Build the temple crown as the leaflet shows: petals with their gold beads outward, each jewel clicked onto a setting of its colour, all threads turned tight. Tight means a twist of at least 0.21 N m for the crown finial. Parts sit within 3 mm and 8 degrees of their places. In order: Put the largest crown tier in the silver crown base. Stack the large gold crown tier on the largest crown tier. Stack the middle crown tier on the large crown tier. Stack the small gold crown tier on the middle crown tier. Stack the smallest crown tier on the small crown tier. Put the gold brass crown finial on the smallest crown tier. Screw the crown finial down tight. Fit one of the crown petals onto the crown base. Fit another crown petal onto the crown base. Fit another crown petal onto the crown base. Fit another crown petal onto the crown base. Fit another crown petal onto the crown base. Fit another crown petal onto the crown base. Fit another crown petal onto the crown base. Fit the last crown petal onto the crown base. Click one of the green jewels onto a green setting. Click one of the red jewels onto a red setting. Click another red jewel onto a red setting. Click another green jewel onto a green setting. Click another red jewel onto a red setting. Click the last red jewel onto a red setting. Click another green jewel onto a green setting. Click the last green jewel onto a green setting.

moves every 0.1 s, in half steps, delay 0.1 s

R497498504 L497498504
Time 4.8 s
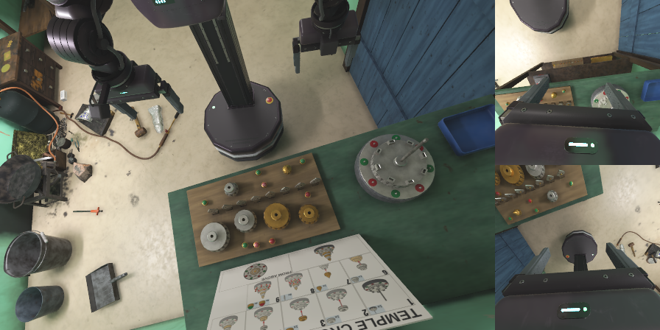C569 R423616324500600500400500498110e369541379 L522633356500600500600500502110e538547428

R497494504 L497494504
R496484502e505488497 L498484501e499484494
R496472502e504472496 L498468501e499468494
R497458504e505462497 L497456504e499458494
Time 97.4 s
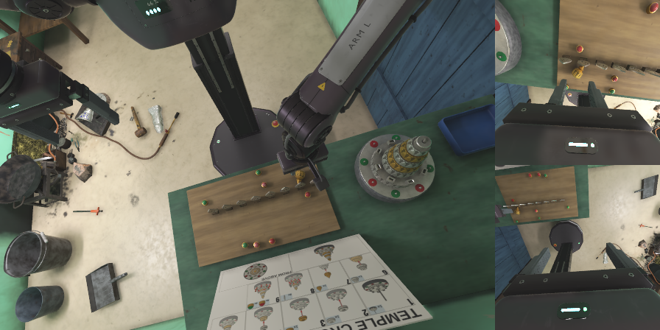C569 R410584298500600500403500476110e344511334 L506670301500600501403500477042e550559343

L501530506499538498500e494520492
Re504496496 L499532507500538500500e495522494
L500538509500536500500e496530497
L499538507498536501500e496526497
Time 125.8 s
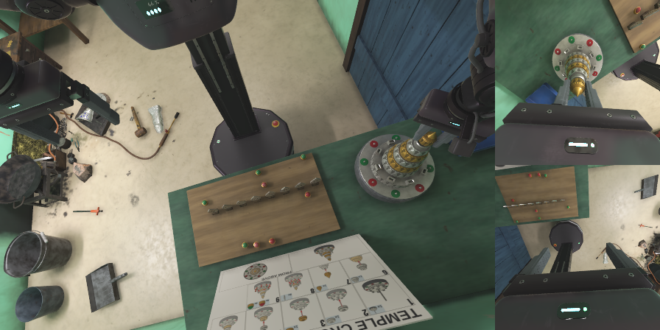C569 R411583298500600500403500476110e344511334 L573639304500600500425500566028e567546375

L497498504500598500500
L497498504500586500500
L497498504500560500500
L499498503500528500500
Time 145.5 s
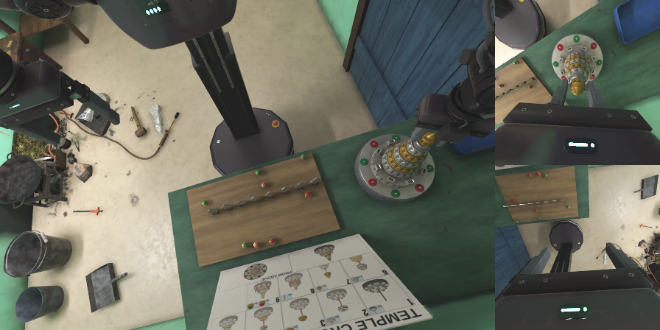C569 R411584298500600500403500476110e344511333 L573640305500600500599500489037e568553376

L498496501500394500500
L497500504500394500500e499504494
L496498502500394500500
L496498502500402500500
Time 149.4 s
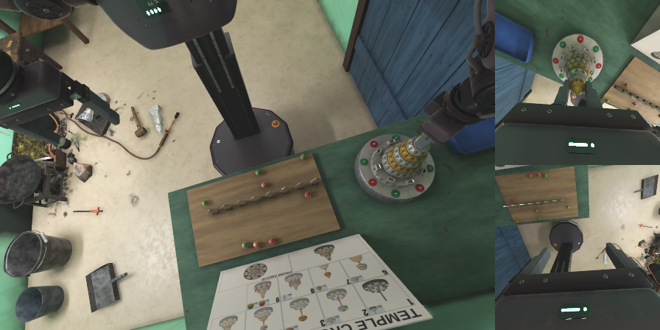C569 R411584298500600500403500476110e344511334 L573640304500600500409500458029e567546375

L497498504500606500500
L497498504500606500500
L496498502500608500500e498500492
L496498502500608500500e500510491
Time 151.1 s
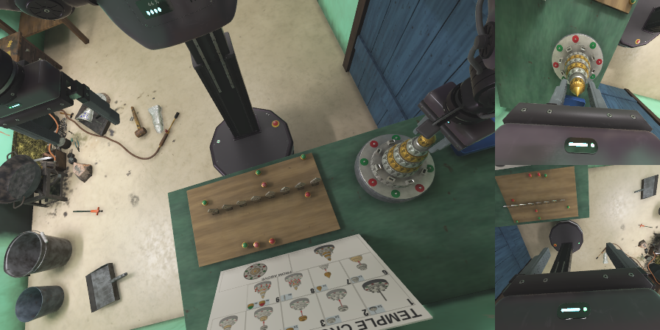C569 R411583298500600500403500476110e344511334 L573640304500600500457500590040e567546375

L497486504
L497464504
L494442501500498500500
L489430501498494501500
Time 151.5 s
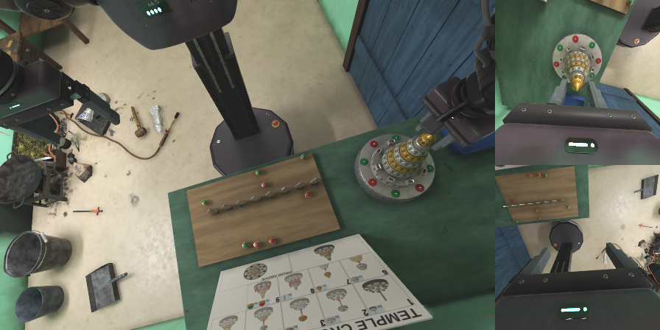C569 R411583298500600500403500476110e344511334 L572633304499600500457500590040e567545376

L470440497497484504500e495478503
L438462493496474506500
L416488489496470506500
L411512489495466507500
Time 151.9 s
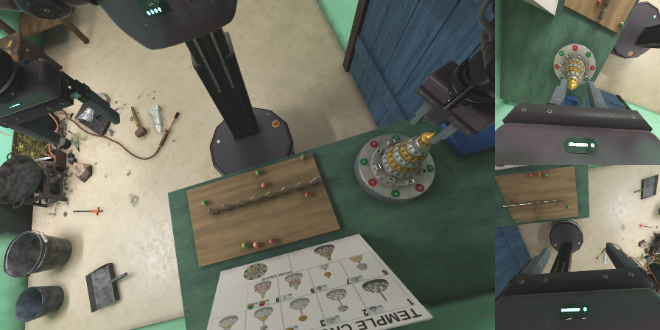C569 R411583298500600500403500476110e344511334 L561625303496600497442500582040e567542378

L419528490494464510496
L430536490492462511500
L440538492491462509500
L445540494490464507500
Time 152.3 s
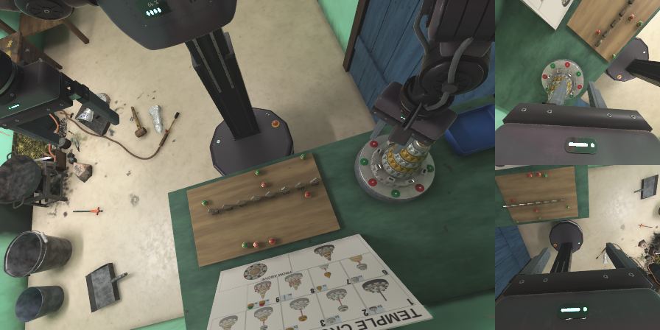C569 R411583298500600500403500476110e344511334 L545632300491599490422500562040e568547378

L448542495489464505500
L451542496489462505500
L454542494489462505500e500514491
L457546495489464505500e498510487
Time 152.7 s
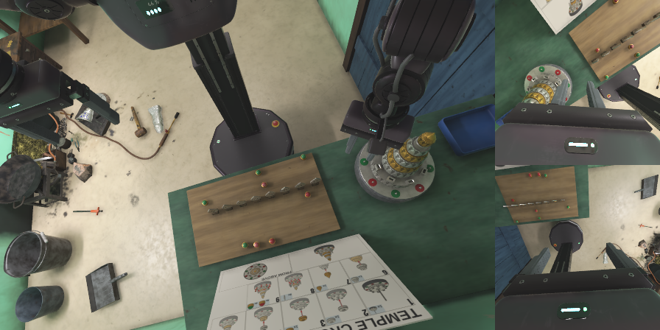C569 R411583298500600500403500476110e344511334 L535642298492598480407500538036e568551377

L459550494488464504500
L460552496487464502500
L460556496487464502500
L458562497487464502500
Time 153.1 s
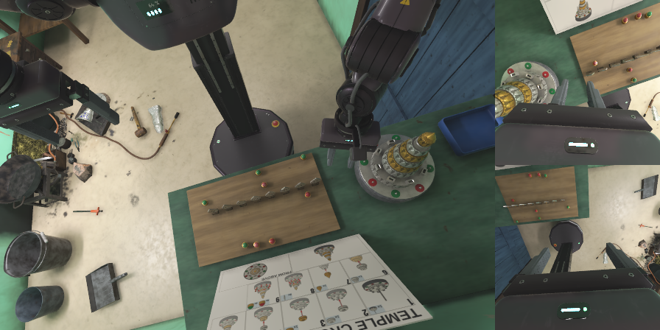C569 R411583298500600500403500476110e344511334 L526654297497595470401500511036e568555372

L460570496488462499500
L462580495488464499500
L466580495488468499500
L477570498491474500500
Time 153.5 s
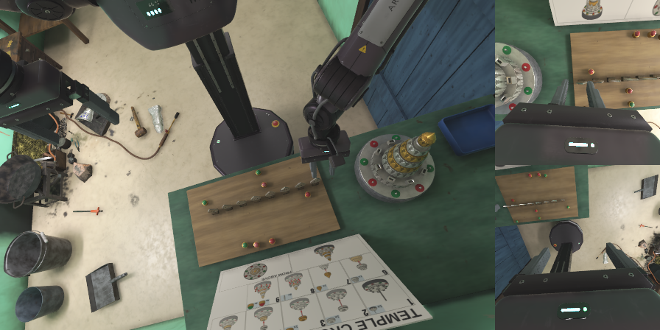C569 R410583298500600500403500476110e344511334 L518671295506593463401500484036e563564361

L487552502493482499500
L495532503
L499516503499496498500
L501506502500498500500
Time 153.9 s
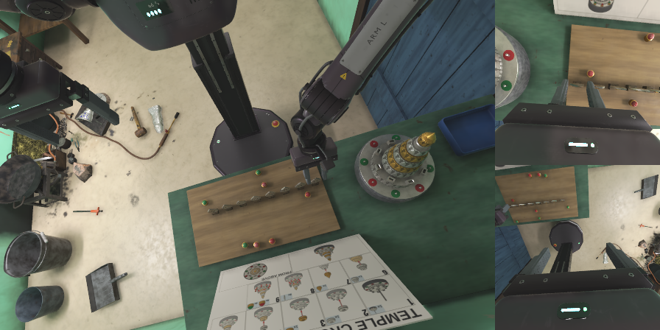C569 R410583298500600500403500476110e344511334 L516680295511591461403500475036e560569356

hold
hold
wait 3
L501498502
hold
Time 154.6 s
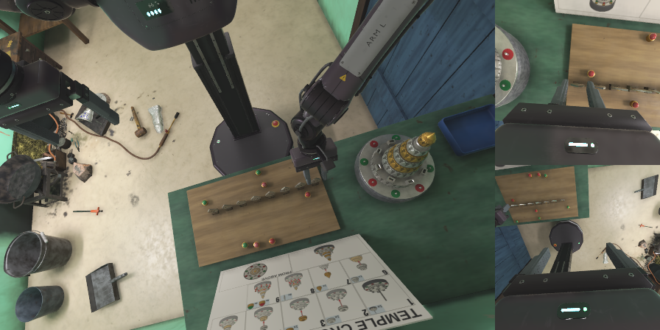C569 R410583298500600500403500476110e344511334 L517680295510591461403500475036e560569357

hold
hold
L499514503
L498528501500502500500
L498532501
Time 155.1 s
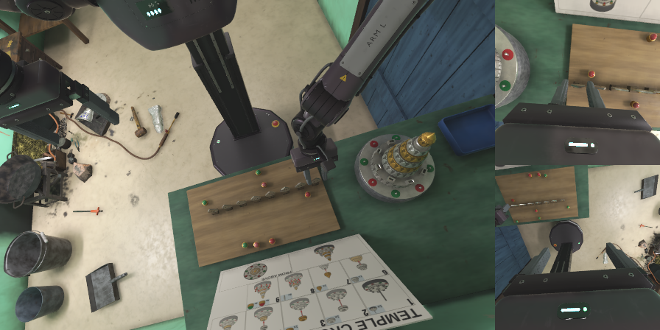C569 R410583298500600500403500476110e344511334 L517682295510591461403500475036e560571356

L501524502
L500514504
hold
hold
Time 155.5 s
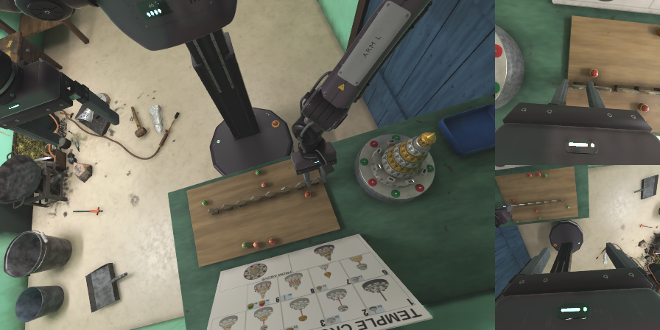C569 R410583298500600500403500476110e344511334 L517687295510591461403500476036e559573355

L499498503500500500464
hold
hold
hold
L501498502
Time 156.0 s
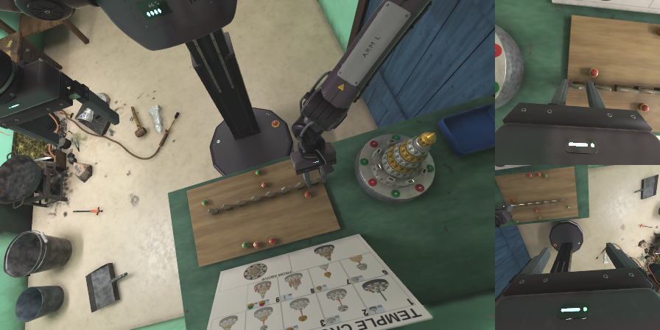C569 R410583298500600500403500476110e344511334 L516687295510591461403500476031e559573355

hold
L501496502
L501482502
L501466502
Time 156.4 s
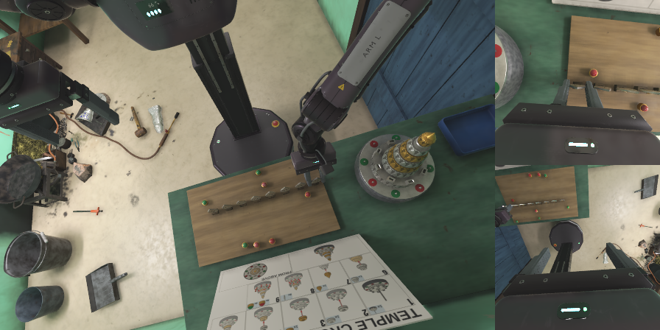C569 R410584298500600500403500476110e344511334 L517685295510591461403500476030e560572356

L504454507
L511446517
L533440530
L558438544500502500500e540478596
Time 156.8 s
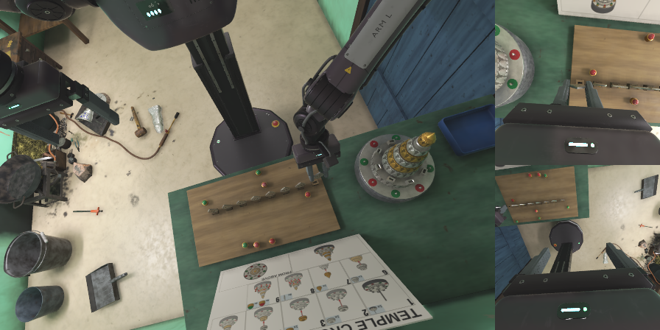C569 R410584298500600500403500476110e344511334 L520674298510591461403500476030e564566364

L576446549e539486617
L586456551500502500500e528484618
L589464547
L591468543500502500500
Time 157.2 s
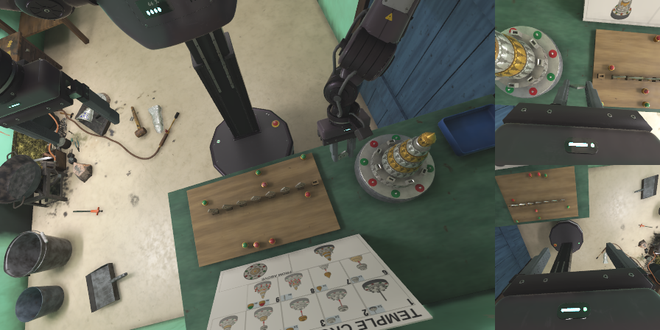C569 R411583299500600500403500476110e344511333 L538664309509591460403500477030e571563391

L594474540
L596480539499502498500
L595490533
L590502526500502500500
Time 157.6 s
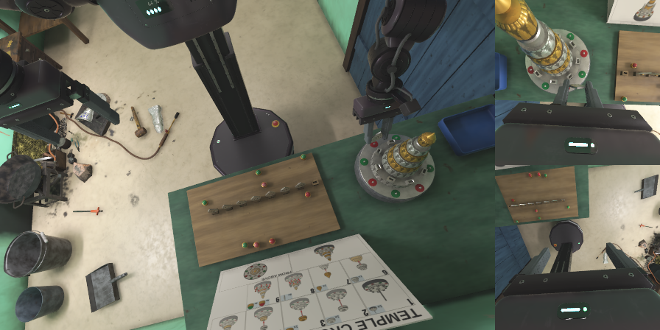C569 R411583298500600500403500476110e344511333 L560660317509591460402500479030e569564411

L567522513
L539534502
L514530497
L502518499
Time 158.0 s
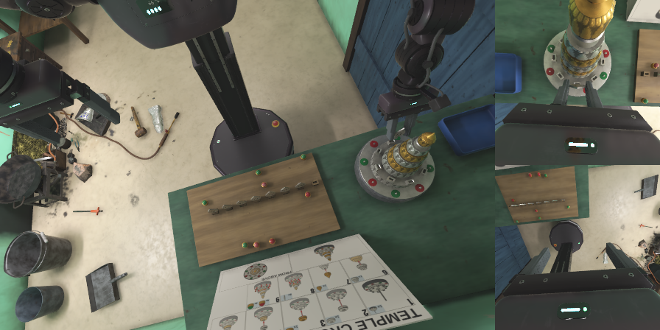C569 R411583298500600500403500476110e344511333 L570666318508591460402499479030e569564411

L497508504
hold
hold
hold
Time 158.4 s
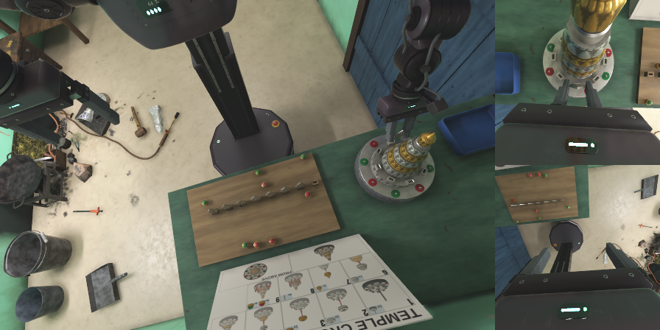C569 R411583299500600500403500476110e344511333 L570667319508591460402500479030e570564411

hold
L497498499
L496496497
L495496498
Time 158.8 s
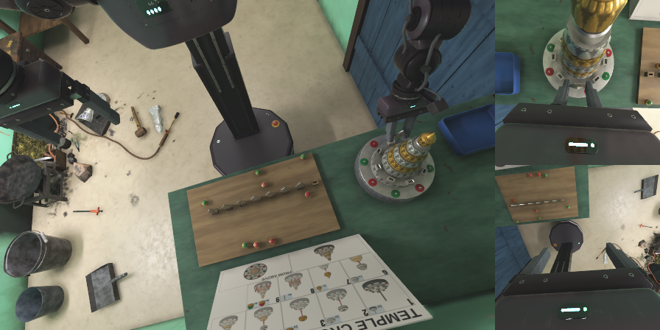C569 R411583298500600500403500476110e344511333 L570667318508591460402500479030e570564410

hold
hold
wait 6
L497498504
hold
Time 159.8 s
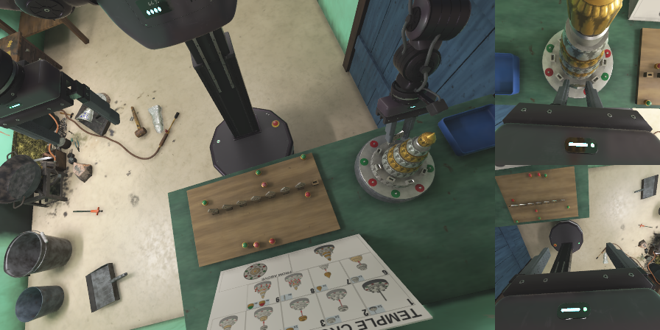C569 R411583298500600500403500476110e344511333 L570667318508591460402500479030e570564410

L499498503
hold
hold
L497500504502500495500
L497502504503500492500
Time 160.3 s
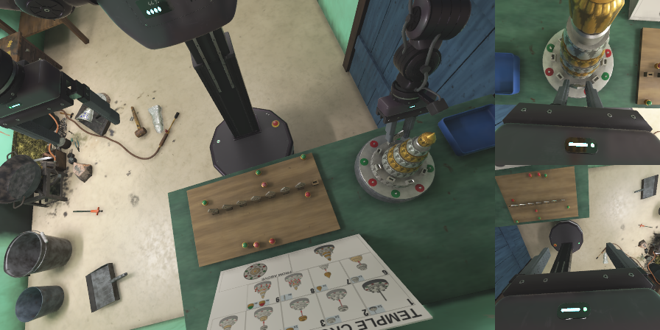C569 R411583298500600500403500476110e344511333 L570667318509591460402500479030e570564410

L497506504503502492500
L499510503
L498512501
L498512501
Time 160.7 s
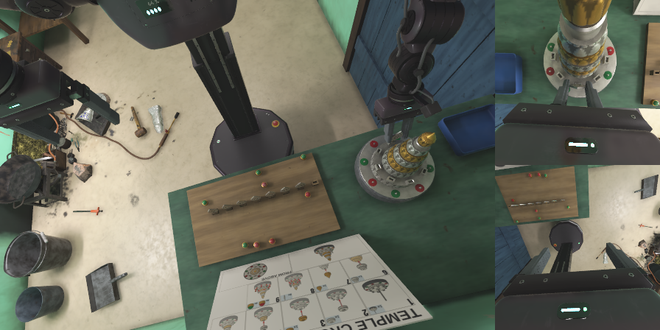C569 R411583298500600500403500476110e344511333 L570669318512592462402505480030e570564408

L499512503
L499512503
L499508503
hold
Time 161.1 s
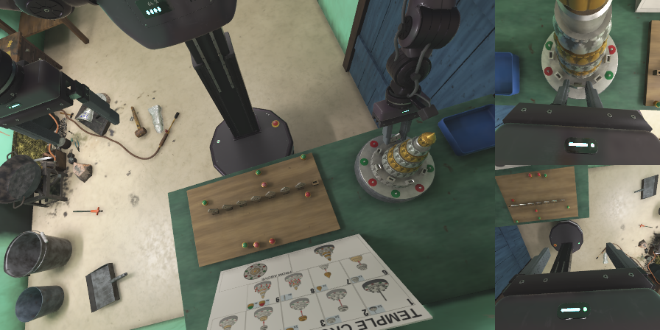C569 R411583298500600500403500476110e344511333 L570672318512591462402505480030e570565407

hold
L501500502499500498510
L501500502499500498505
hold
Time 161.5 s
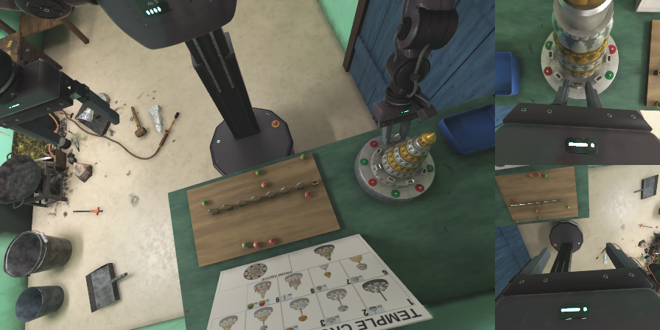C569 R410583298500600500403500476110e344511333 L570672318513591461402505480030e570565407

hold
L496486504
L493466513
L488450517
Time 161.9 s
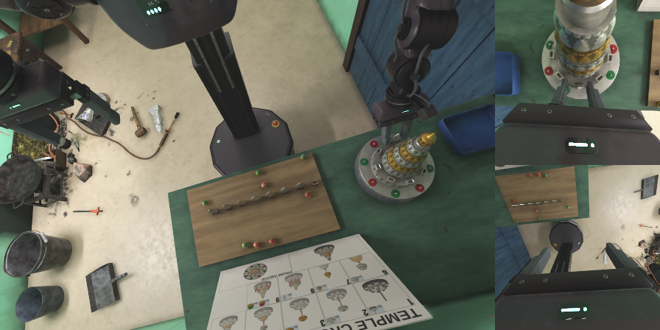C569 R411583298500600500403500476110e344511333 L570670319513591461402505480035e570564410

L480444517500498500500
L460450505
L432464485501500502500
L412480468501500502500
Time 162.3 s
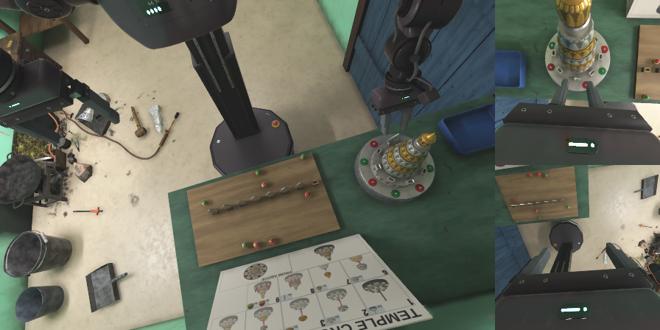C569 R411583299500600500403500476110e344511333 L563660321513591461402505479035e569564414

L403494459501498502500
L401504456
L402510458499498503500e504500393
L404514457e497500383
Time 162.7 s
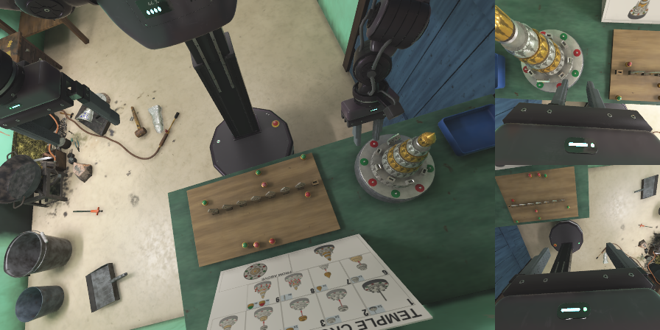C569 R411584298500600500403500476110e344511333 L543659311512591461402504478035e571564394

L406518456499498503500e486506379
L406524456499498503500e475514380
L408530455499498503500e465518383
L410536456499498503500e455522388
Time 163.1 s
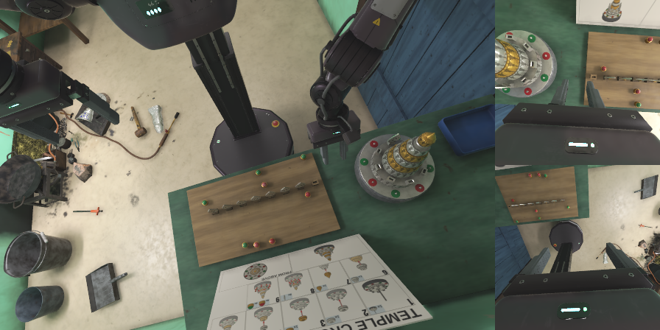C569 R411583298500600500403500476110e344511334 L523664302511591461403502477035e566566368

L416544457
L435548468498498501500
L458548483
L481540494
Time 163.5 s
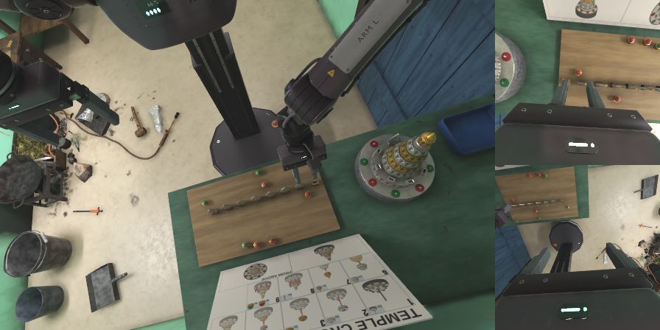C569 R410584298500600500403500476110e344511334 L506674293511591461403501475035e557573352

L496528500
L501514502
L501504502
hold
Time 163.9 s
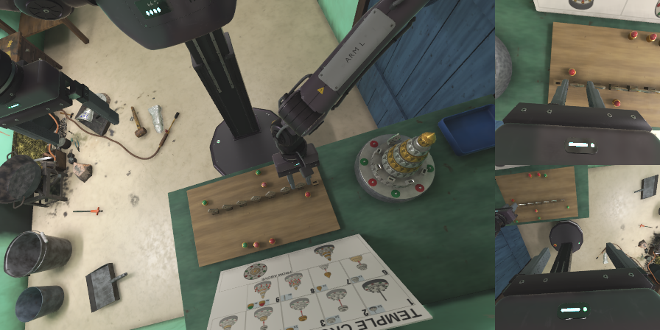C569 R410583298500600500403500476110e344511334 L505680292511591461403500475035e555576351

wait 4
L501498502
hold
hold
L501516502
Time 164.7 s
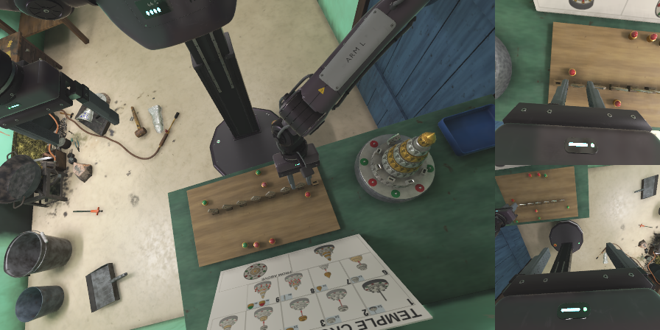C569 R410583298500600500403500476110e344511334 L505680292510591461403500475035e555576351

L501530502
L499532503
L499524503
L499512503
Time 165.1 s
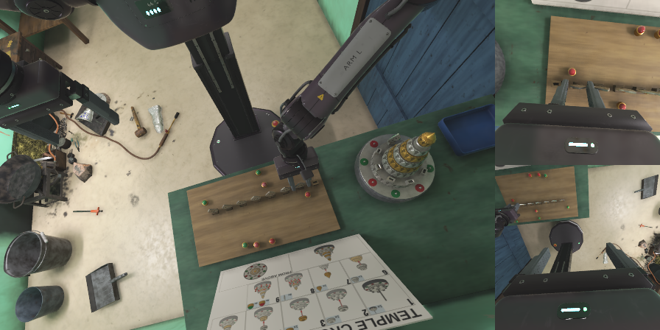C569 R410583298500600500403500476110e344511334 L505686292510591461403500475035e554579350

L499502503
hold
L501498502500500500465
hold
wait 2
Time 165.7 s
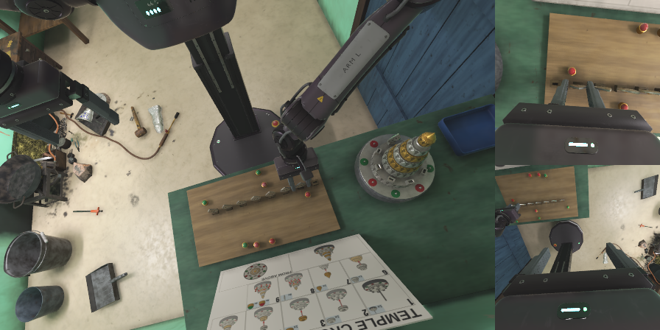C569 R410583298500600500403500476110e344511334 L505687292510591461403500475035e554579350

hold
hold
L499496503
L499484503
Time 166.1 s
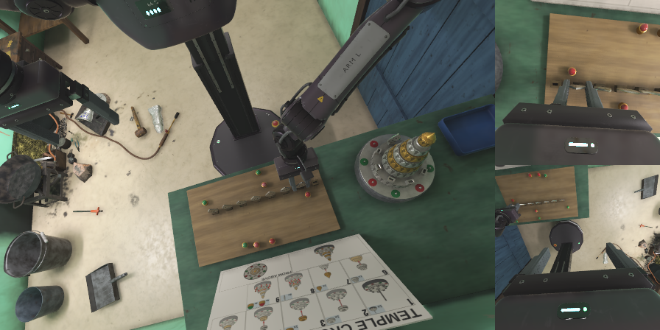C569 R410583298500600500403500476110e344511334 L505687292510591461403500475030e554579350

L501466502
L504452504500496500500
L513442509500490500500
L540436518500480500500e526466525
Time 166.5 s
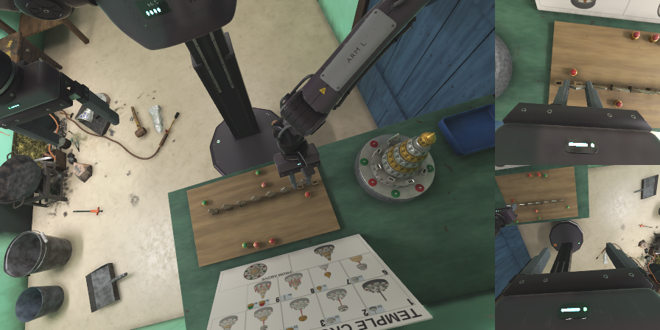C569 R410583298500600500403500476110e344511334 L507677293512591461404500472030e557575352

L566434529500474500500e533464544
L582442537500468500500e537468555
L590454540500464500500e532476560
L589464538500464500500e527480558
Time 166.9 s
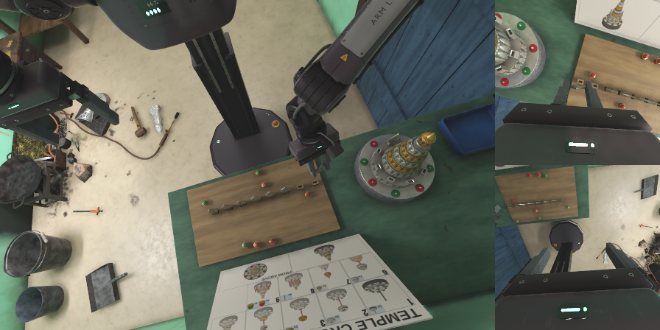C569 R410583298500600500403500476110e344511334 L523665300520591464413499450030e565568365

L588472536502464499500
L591478537502462499500
L595482537500462500500
L599494535499466498500
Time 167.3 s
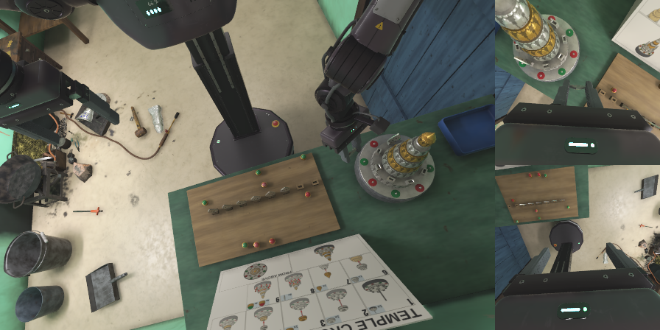C569 R410583298500600500403500476110e344511333 L544660308529592472430499428030e569565379

L596506530499472498500
L575524520500478500500
L547534510500484500500
L520530503
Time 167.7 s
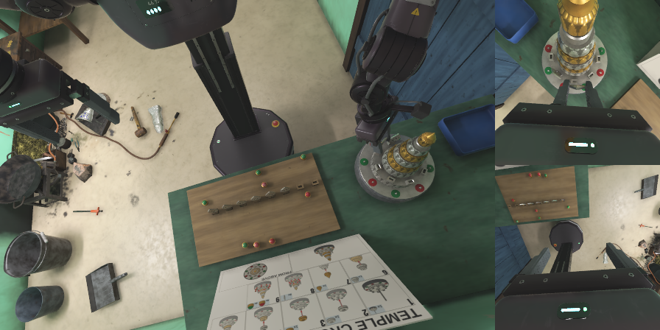C569 R411583299500600500403500476110e344511333 L560664312533591477444499417030e571566386

L503518501499498498500
L498506501500498500500
L497500504
hold
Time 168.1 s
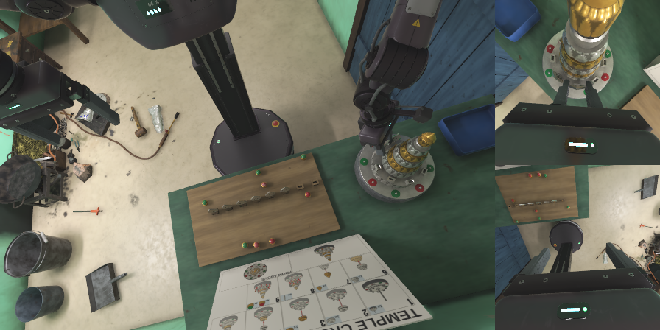C569 R410583298500600500403500476110e344511333 L561667312534591478446500416030e571567385

hold
hold
hold
L497500499
L496498500
